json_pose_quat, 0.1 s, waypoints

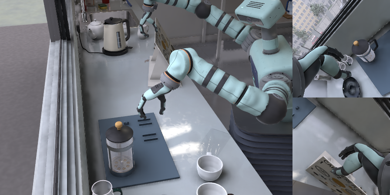R 628 -268 301, -50 -3 -87, 87 6 -50, 40, tips 12 13 105, 18 65 105, 4 66 105. L 551 467 298, 0 0 -100, -93 -37 0, 46, tips 13 -10 104, 20 -68 105, 5 -68 105. Base. Camera 460 1330 889, 11 -85 -52, -99 -11 -2
{"right": {"position": [0.628, -0.268, 0.301], "rotation": [0.176, -0.660, -0.706, 0.187], "gripper": 0.040, "thumb": [0.012, 0.013, 0.105], "index": [0.018, 0.065, 0.105], "middle": [0.004, 0.066, 0.105]}, "left": {"position": [0.551, 0.467, 0.298], "rotation": [0.000, 0.829, -0.560, 0.001], "gripper": 0.046, "thumb": [0.013, -0.010, 0.104], "index": [0.020, -0.068, 0.105], "middle": [0.005, -0.068, 0.105]}, "base": [0.000, 0.000, 0.000]}

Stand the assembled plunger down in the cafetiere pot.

{"right": {"position": [0.626, -0.268, 0.297], "gripper": 0.035, "thumb": [0.012, 0.016, 0.105], "index": [0.018, 0.064, 0.105], "middle": [0.004, 0.064, 0.105]}, "left": {"position": [0.551, 0.466, 0.297], "rotation": [-0.001, 0.829, -0.560, -0.002], "index": [0.021, -0.068, 0.105]}}
